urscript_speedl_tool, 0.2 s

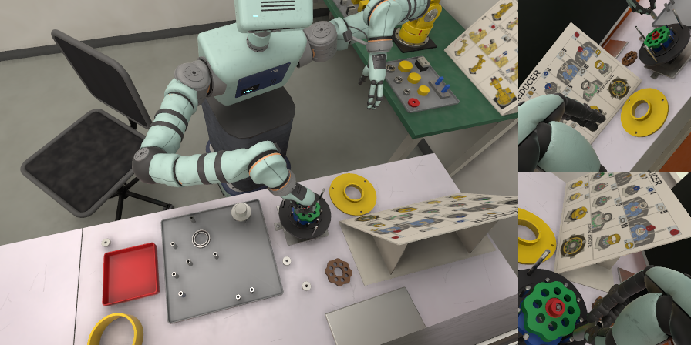R 107 669 289, 0 100 0, 93 0 -36, 3, tips 13 31 104, 20 46 105, 5 47 105. L 315 591 612, 0 100 0, -12 0 99, 81, tips 13 10 103, 18 -89 104, 3 -90 105. Base. Camera 832, 0 86 50, 100 -1 0

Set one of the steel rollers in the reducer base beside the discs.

speedl(in_tool([0.110, 0.162, -0.053, 0.00, 0.01, -0.37]), a=5) # right
rq_move(255) # right
set_thumb([0.000, 0.000, 0.000]) # right
set_index([0.000, 0.000, 0.000]) # right
set_middle([0.000, 0.000, 0.000]) # right
speedl(in_tool([-0.002, 0.001, 0.000, 0.00, 0.00, 0.00]), a=5) # left
rq_move(0) # left
set_thumb([0.000, 0.000, 0.000]) # left
set_index([0.000, 0.000, 0.000]) # left
set_middle([0.000, 0.000, 0.000]) # left
set_base([0.000, 0.000, 0.00])
